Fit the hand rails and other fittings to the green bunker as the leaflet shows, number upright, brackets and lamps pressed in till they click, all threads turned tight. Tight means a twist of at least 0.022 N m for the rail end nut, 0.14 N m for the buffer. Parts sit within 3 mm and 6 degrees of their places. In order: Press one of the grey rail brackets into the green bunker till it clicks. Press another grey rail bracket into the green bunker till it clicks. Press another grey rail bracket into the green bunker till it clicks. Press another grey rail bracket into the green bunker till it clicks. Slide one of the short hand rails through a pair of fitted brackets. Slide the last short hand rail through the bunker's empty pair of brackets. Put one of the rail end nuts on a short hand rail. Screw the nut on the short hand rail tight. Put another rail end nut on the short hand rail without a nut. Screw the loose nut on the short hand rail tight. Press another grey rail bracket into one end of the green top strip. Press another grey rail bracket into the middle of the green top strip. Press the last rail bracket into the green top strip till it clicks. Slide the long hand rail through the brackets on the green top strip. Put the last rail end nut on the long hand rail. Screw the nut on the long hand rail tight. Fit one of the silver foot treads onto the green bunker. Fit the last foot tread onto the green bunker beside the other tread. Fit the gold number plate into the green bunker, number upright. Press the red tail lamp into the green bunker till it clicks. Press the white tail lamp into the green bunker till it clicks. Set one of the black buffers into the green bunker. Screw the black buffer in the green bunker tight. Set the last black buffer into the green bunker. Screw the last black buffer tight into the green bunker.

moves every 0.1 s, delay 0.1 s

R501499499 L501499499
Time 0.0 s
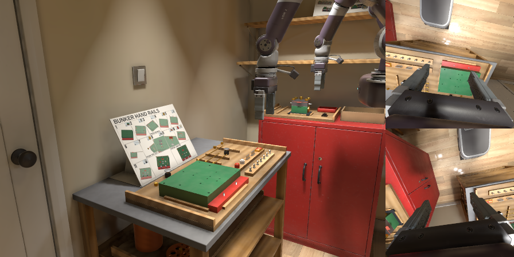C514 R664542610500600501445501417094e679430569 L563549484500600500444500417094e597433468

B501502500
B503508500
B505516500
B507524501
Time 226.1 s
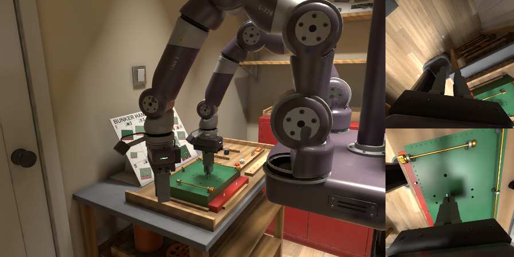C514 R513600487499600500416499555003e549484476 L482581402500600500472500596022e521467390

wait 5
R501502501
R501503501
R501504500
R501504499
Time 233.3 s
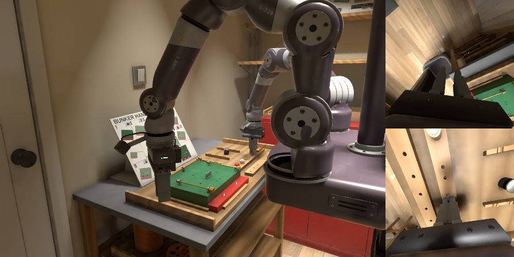C514 R572613571500600501416500554003e585503527 L482581403500600500472500596022e521467390

hold
R501498499
R501495499
R500491499
R499486497
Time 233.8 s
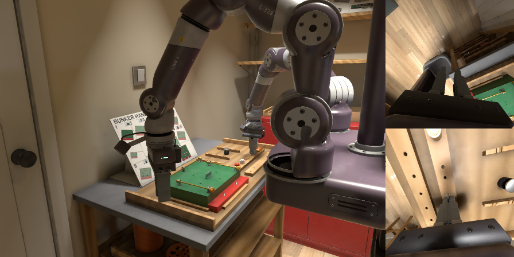C514 R572612571500600501416500554003e585502527 L482581403500600500472500596022e521467390

R498481494
R492481484
R485484473
R478487463
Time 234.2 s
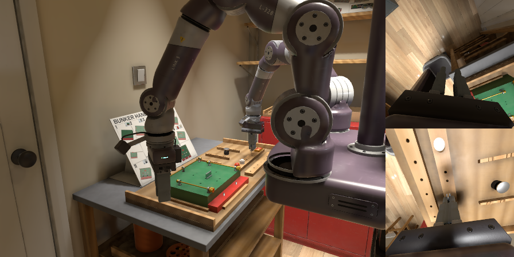C514 R570605566500600501416499554003e584496523 L482581403500600500472500596022e521467390

R473489456
R472491452
R472491452
R472491452
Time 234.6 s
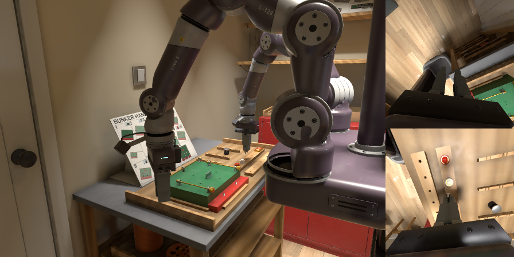C514 R559600548500600501416499554003e578487513 L482581403500600500472500596022e521467390

R472491452
R472491452
R472491452
R473492452
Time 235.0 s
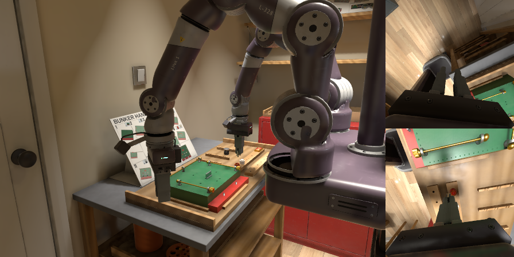C514 R547597527500600501416499555003e571480501 L482581403500600500472500596022e521467390

R473492452
R472494452
R472497452
R472503453
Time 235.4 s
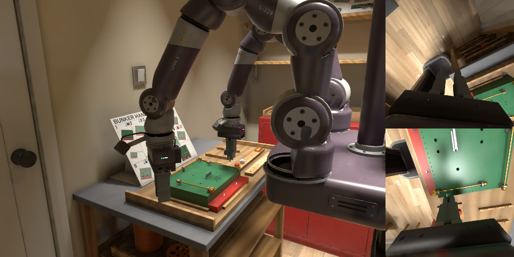C514 R535594506500600501416499554003e564476488 L482581403500600500472500596022e521467390

R473508455
R476511459
R480511465
R486508476
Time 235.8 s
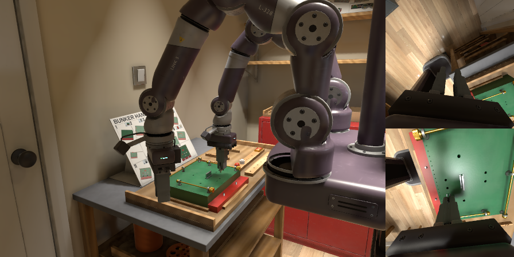C514 R525598487500600501416500554003e556478477 L481581403500600500472500596022e521467390

R492505485
R497502493500500501500
hold
hold
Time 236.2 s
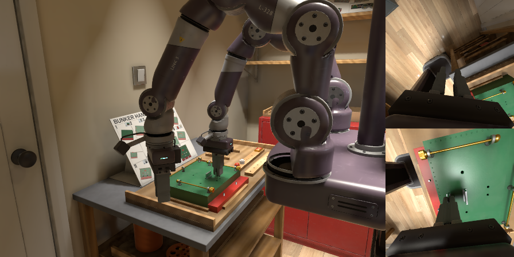C514 R521600482499600501416499554003e553481473 L482581402500600500472500596022e521467390

hold
hold
hold
R501500501
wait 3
R501501500
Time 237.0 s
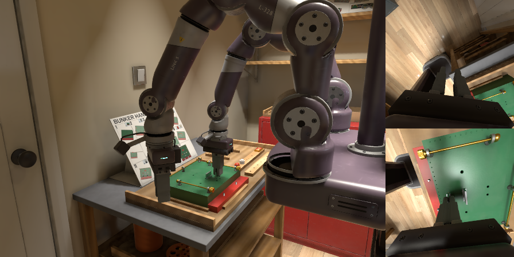C514 R521600482499600501416499554003e553481473 L482581403500600500472500596022e521467390

R501503500
R501503500
R501503500
R501503500
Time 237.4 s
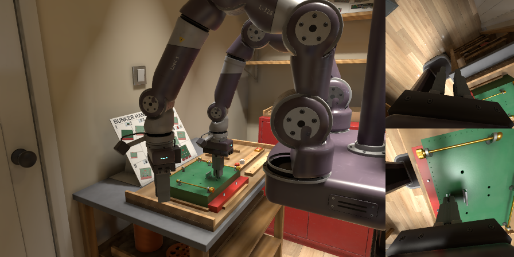C514 R521601482499600501416499554003e552482474 L482581403500600500472500596022e521467390

R501502499
R501502499
R501503500
R501504500
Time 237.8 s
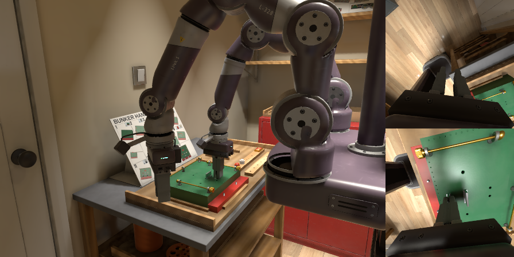C514 R522602482499600501416499554003e551482474 L482581403500600500472500596022e521467390

R500503500
hold
R501500500
R501501500
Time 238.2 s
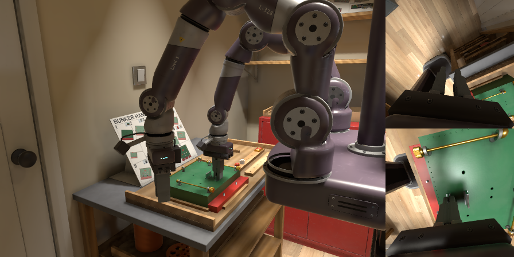C514 R521604482499600501416499554003e551484474 L482581403500600500472500596022e521467390

hold
hold
R501501500500500500515
hold
hold
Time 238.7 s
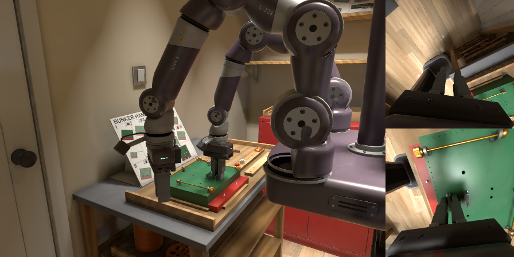C514 R521604482499600500416499554014e551484474 L482581402500600500472500596022e521467390

R501499499
R501495499
R501489500
R506485507
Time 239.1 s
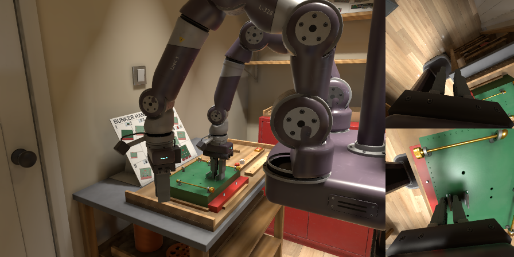C514 R521603482499600500416499554018e551483474 L482581402500600500472500596022e521467390

R513484519
R521487532500500500524
R528494542
R531499548
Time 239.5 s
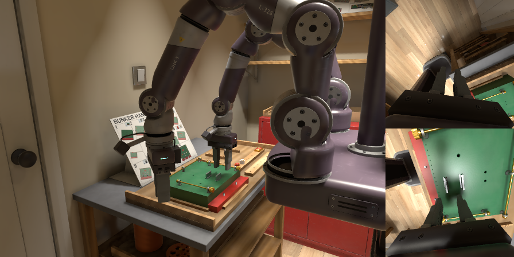C514 R527597492499600500416499554042e556478478 L482581402500600500472500596022e521467390

R531500549
R531501548
R532503548
R532504548
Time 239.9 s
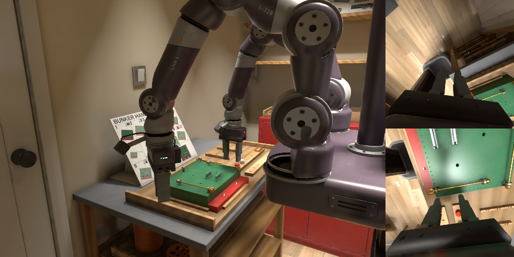C514 R540598514499600500416499554042e564478491 L482581403500600500472500596022e521467390

R531505548
R531506548
R531507549
R531507549
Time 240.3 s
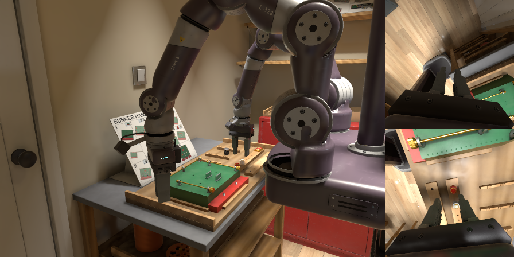C514 R552600535499600500416499554042e572482504 L482581403500600500472500596022e521467390

R531506548
R532506548
R531506548
R531507548
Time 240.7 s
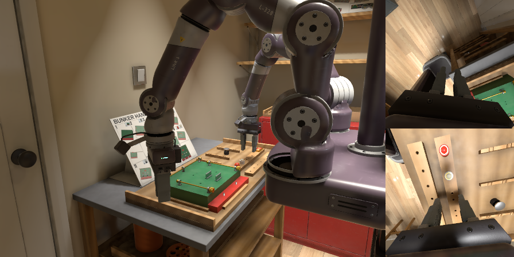C514 R565603556499600500416499554042e580489516 L482581403500600500472500596022e521467390

R531507548
R531506547
R530506546
R525506539
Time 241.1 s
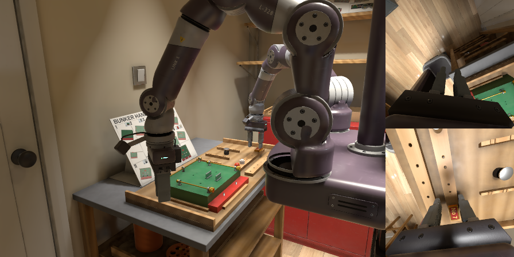C514 R577606577499600500416499554042e588499527 L482581403500600500472500596022e521467390

R517507526
R510506514
R504504505
R501502500
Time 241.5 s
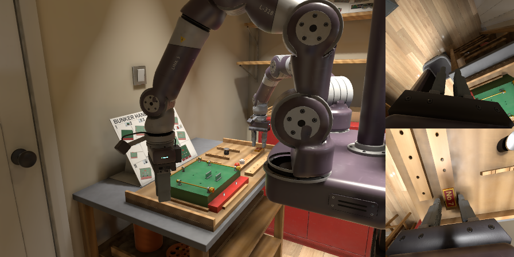C514 R583609588500600500416499554042e592509533 L482581403500600500472500596022e521467390

hold
R500499499
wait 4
R499498498
R499498497
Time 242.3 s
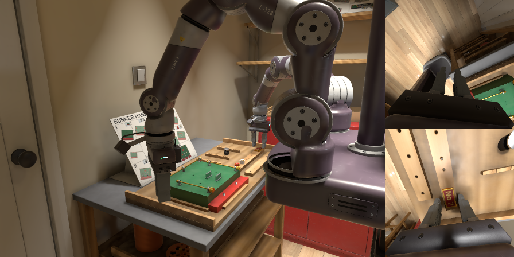C514 R583610588500600501416499554042e592510533 L482581403500600500472500596022e521467390

hold
hold
hold
R500502499
R500506499
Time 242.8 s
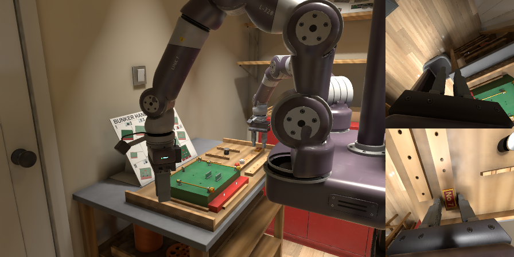C514 R583609587500600501416499554042e592509533 L482581403500600500472500596022e521467390

R500507499
R501507499
R501504499
R500501499
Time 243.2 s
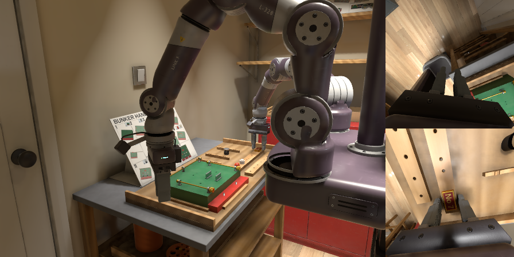C514 R583613587500600501416499554042e592512533 L482581403500600500472500596022e521467390

hold
R500499499500500500460
R500498499500500500460
R500499499500500500460
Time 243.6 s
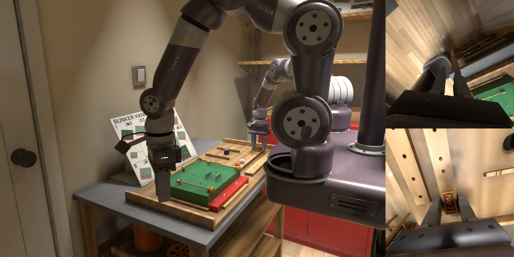C514 R583613588500600501416499554040e592513534 L482581403500600500472500596022e521467390

hold
R500497499
R500493499
R500487498
R498481496
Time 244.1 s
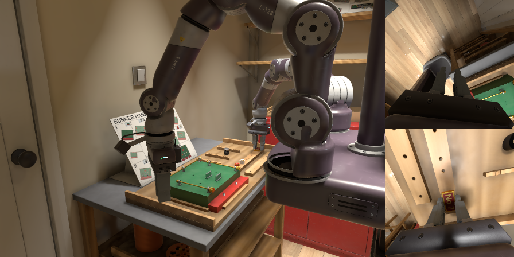C514 R583612588500600501416500554027e592512534 L482581403500600500472500596022e521467390

R492480489
R482482479
R472486469
R465489463
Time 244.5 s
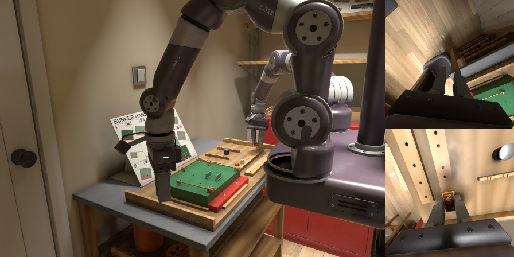C514 R581606585500600501416499554027e590503530 L482581403500600500472500596022e521467390

R462491459
R461492457
R462492457
R462492458
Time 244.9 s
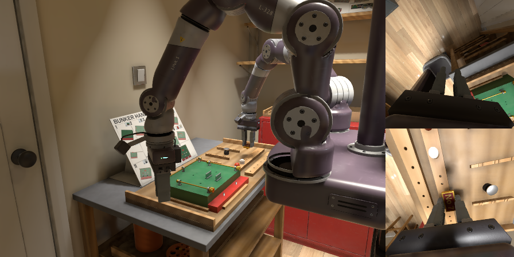C514 R566602568500600501416499554027e580493521 L482581403500600500472500596022e521467390

R461492458
R461492458
R461492457
R461492458
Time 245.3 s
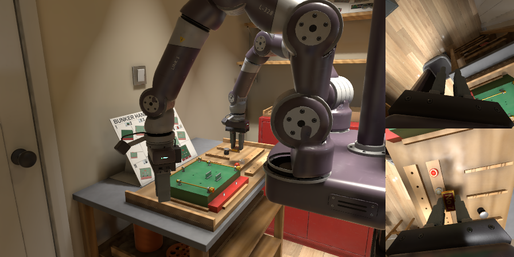C514 R547599548500600501416499554027e571487511 L482581403500600500472500596022e521467390

R462492458
R461492458
R461494458
R461495458
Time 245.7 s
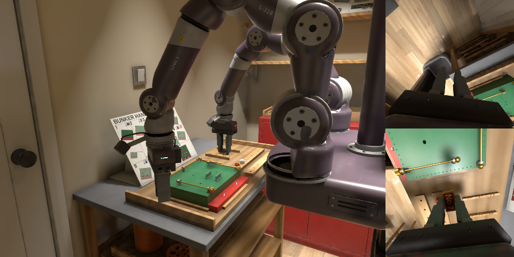C514 R531596529500600501416499554027e562483499 L482581403500600500472500596022e521467390

R461498458
R461501459
R462506460
R464511461
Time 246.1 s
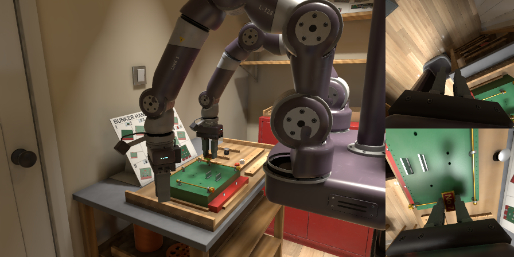C514 R514595511500600501416499554027e553484489 L482581403500600500472500596022e521467390

R470512468
R479509477
R488505487
hold
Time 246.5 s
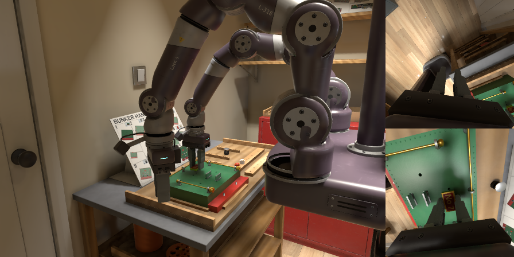C514 R503599498500600501416500554027e544490481 L481581402500600500472500596022e521467390

hold
R501499500
hold
hold
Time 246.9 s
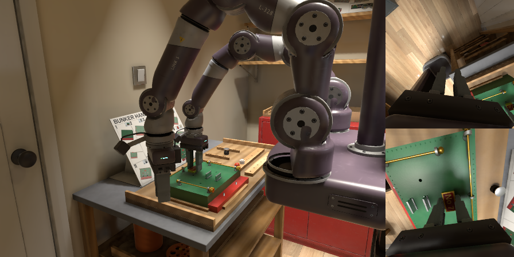C514 R500600496499600500416499554027e544490480 L482581403500600500472500596022e521467390

hold
R502499501
hold
hold
hold
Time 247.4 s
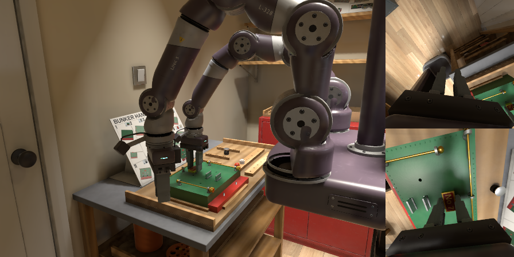C514 R501600496499600500416499554027e544490481 L482581402500600500472500596022e521467390

R501501500
R501503500
R501503500
R500503500
R501503500
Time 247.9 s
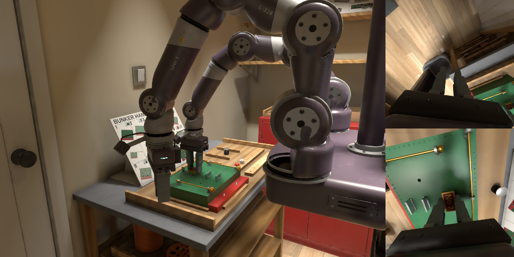C514 R501602496499600500416499554027e543491481 L482581403500600500472500596022e521467390

R501502500
R501502500
R501502500
R501503500
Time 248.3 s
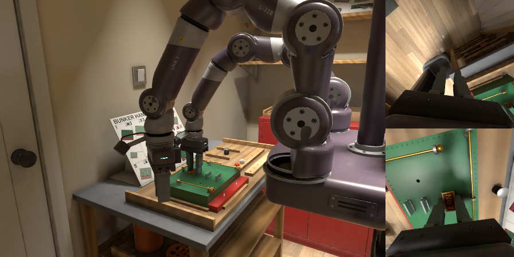C514 R501603496499600500416499554027e543492481 L482581402500600500472500596022e521467390

R501502500
R501501500
R501501500
hold
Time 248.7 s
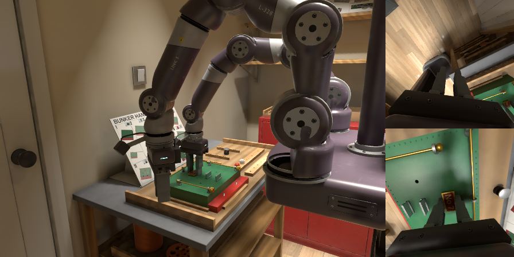C514 R501604496499600500416499554027e542493481 L482581403500600500472500596022e521467390

hold
hold
R501501500500500500515
hold
hold
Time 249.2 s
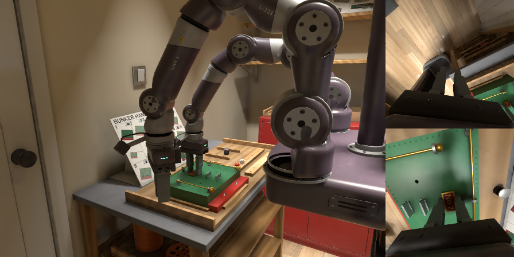C514 R501604496499600500416499554027e542493481 L482581402500600500472500596022e521467390

hold
R503493501
R506484503
R516481511500500500494
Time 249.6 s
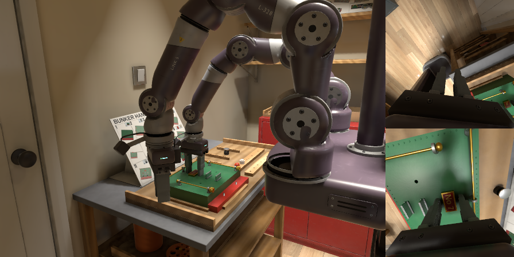C514 R501604496499600500416499554042e543493481 L482581403500600500472500596022e521467390

R530486521
R540491528
R543494531
R543497531
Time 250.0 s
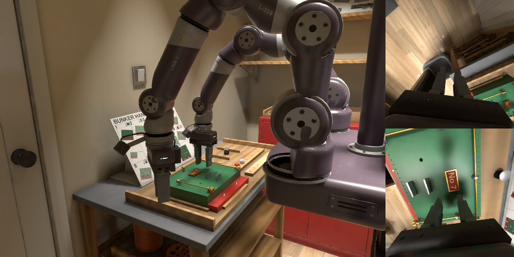C514 R509598503499600500416499554036e550486486 L482581402500600500472500596022e521467390

R543500531
R543504531
R542509530
R541513529
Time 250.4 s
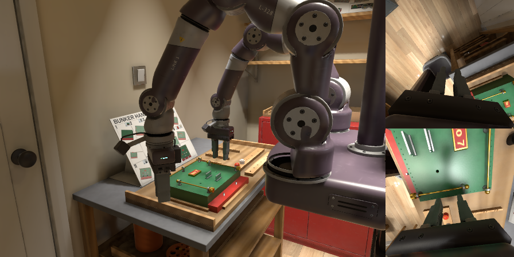C514 R527598517499600500416499554036e560483495 L482581403500600500472500596022e521467390

R539514528
R531512522
R520510514
R510508506
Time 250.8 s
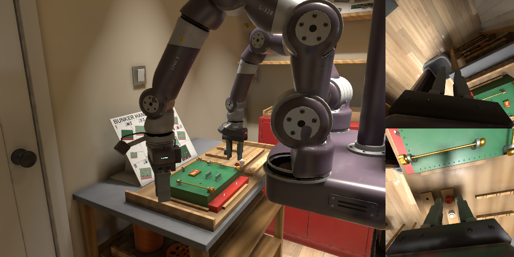C514 R545604531499600500416499554036e567486504 L482581403500600500472500596022e521467390

R504504502
R501502500
hold
hold
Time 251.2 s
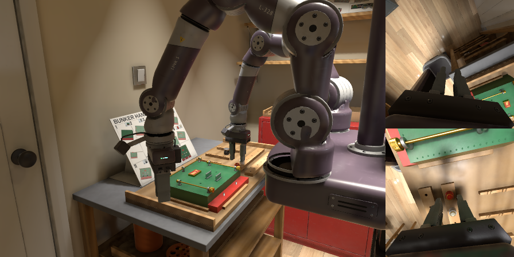C514 R547606533499600500416499554036e568488506 L482581403500600500472500596022e521467390

hold
R501504499
R501509499
R500512500
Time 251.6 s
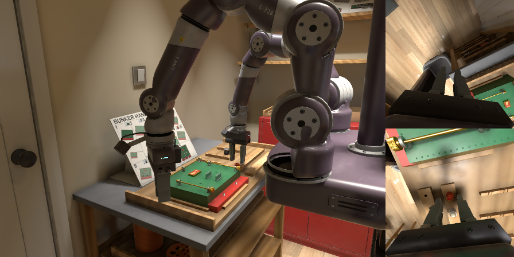C514 R547608532500600500416499554036e567488507 L482581403500600500472500596022e521467390

R500512500
R501509499
R501504499
hold
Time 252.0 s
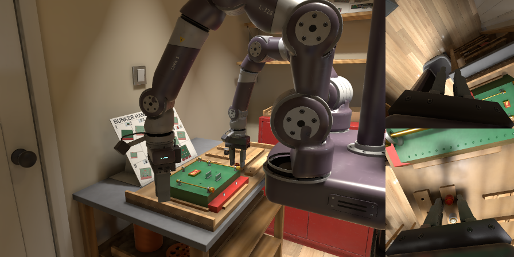C514 R547612533500600500416499554036e566492508 L482581403500600500472500596022e521467390

hold
R500499500500500500464
hold
hold
R501499499
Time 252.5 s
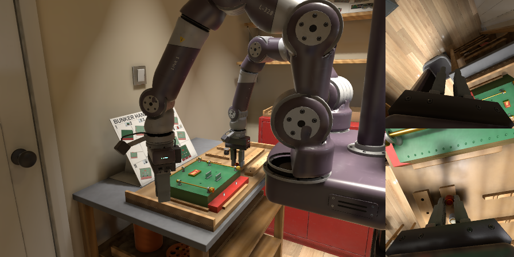C514 R547613533500600500416499554020e566493509 L482581403500600500472500596022e521467390

hold
R501496499
R501492499
R500485499
R498480496500499500500
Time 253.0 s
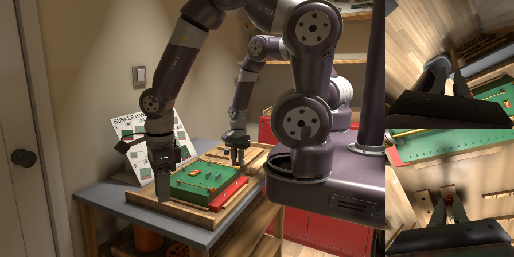C514 R547611532499600501416499554020e566492508 L482581403500600500472500596022e521467390

R492477488500497500500
R485476480500495500500
R478477470500493500500
R472479463500491500500
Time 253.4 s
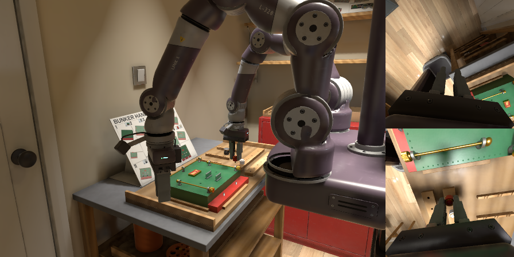C514 R543602528499600501414499551020e566484502 L482581403500600500472500596022e521467390

R469483459499490500500
R468487458499490500500
R467492457499490501500
R466495456499489501500
